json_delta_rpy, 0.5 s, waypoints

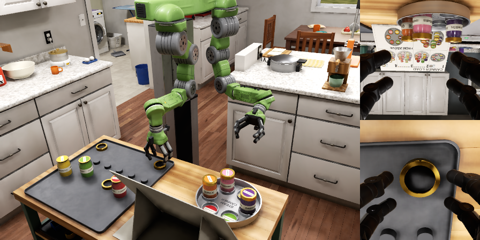R 139 -384 53, 0 0 -100, 98 18 0, 60, tips 18 -38 147, 18 39 147, -18 38 147, -18 -39 146. L 433 -116 157, 18 -92 -35, 98 19 0, 67, tips 18 42 146, 18 -41 146, -18 -42 147, -18 42 146. Base. Camera 1075 -1181 883, -62 63 -46, 73 68 -5

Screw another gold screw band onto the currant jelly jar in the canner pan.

{"right": {"position": {"x": -0.5, "y": 1.6, "z": -33.5}, "index": {"index_x": 0.0, "index_y": -0.1, "index_z": 0.1}, "middle": {"middle_x": 0.0, "middle_y": -0.1, "middle_z": 0.1}, "ring": {"ring_x": 0.0, "ring_y": -0.8, "ring_z": 0.0}}, "left": {"position": {"x": 0.1, "y": 0.0, "z": -0.1}, "thumb": {"thumb_x": 0.0, "thumb_y": 0.5, "thumb_z": -0.1}, "index": {"index_x": 0.0, "index_y": -0.3, "index_z": 0.0}, "middle": {"middle_x": 0.0, "middle_y": -0.2, "middle_z": -0.2}, "ring": {"ring_x": 0.0, "ring_y": 0.8, "ring_z": 0.4}}}
